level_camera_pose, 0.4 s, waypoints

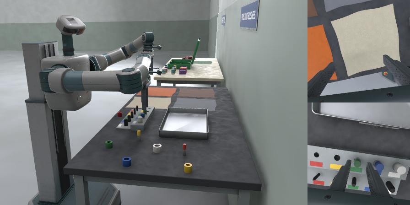R -56 448 1484, 0 100 0, -17 0 -99, 40. L -41 344 1913, 0 100 0, -26 0 -96, 128. Base. Camera 534, 0 28 96, 100 1 0
R486612621500600500483500401040 L490586728500600500474500404128 B500500500

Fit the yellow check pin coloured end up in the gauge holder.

R483606583500600500483500401040
